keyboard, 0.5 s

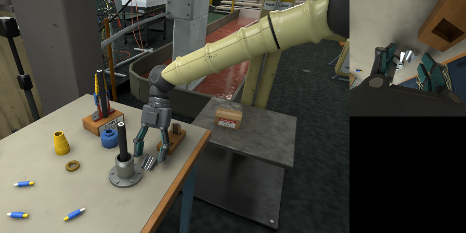R -56 483 552, -13 87 -48, 96 -1 -27, 66. Camera 513, 2 53 85, 100 -4 0

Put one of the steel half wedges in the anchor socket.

> x38
